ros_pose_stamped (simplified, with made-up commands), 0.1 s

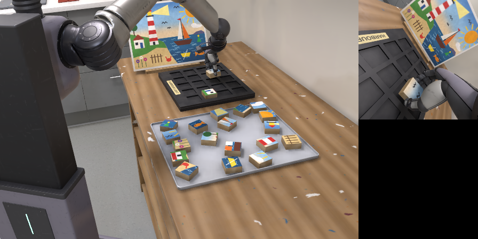R 557 -359 59, -3 -13 -99, 85 52 -10, 39, tips 13 13 105, 20 65 105, 5 65 105, -8 36 47. Base. Camera -721 -599 610, 83 25 -51, 26 -96 -5
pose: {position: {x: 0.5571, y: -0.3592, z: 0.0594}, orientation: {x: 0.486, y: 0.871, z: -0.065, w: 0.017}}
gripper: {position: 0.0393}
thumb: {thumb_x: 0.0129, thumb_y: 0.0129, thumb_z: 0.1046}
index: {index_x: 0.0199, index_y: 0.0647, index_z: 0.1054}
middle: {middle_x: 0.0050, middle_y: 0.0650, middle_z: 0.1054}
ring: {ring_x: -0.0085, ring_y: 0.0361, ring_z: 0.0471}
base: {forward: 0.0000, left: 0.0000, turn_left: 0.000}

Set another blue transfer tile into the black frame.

pose: {position: {x: 0.5560, y: -0.3596, z: 0.0422}, orientation: {x: 0.486, y: 0.871, z: -0.065, w: 0.017}}
gripper: {position: 0.0244}
thumb: {thumb_x: 0.0129, thumb_y: 0.0249, thumb_z: 0.1026}
index: {index_x: 0.0193, index_y: 0.0577, index_z: 0.1044}
middle: {middle_x: 0.0060, middle_y: 0.0590, middle_z: 0.1044}
ring: {ring_x: -0.0085, ring_y: 0.0362, ring_z: 0.0470}
